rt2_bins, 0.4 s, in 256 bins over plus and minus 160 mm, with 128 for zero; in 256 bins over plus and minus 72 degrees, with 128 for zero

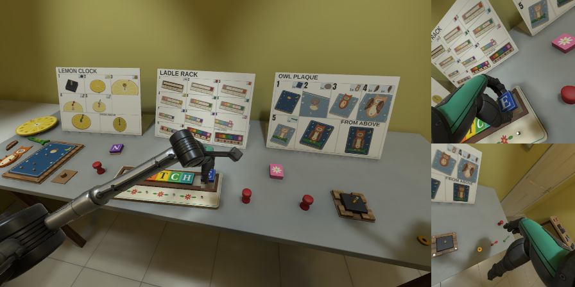R 421 -412 270, -1 0 -100, 69 -72 -1, 96, tips 15 -12 123, 21 106 124, 4 106 125, -13 107 122, -28 104 102. L 514 128 60, 0 -1 -100, -100 -7 0, 40, tips 15 -19 124, 24 -73 125, 6 -73 125, -10 -42 56, -22 -42 51. Base. Head 11 32. Camera 149 18 494, 76 17 -63, 20 -98 -3

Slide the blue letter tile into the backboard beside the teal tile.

0 128 128 128 128 128 128 0 128 128 128 128 128 128 128 128 128 128 128 128 128 128 128 127 128 125 127 128 128 189 128 128 128 128 128 128 128 128 128 128 128 128 128 128 128 128 128 128 128 128
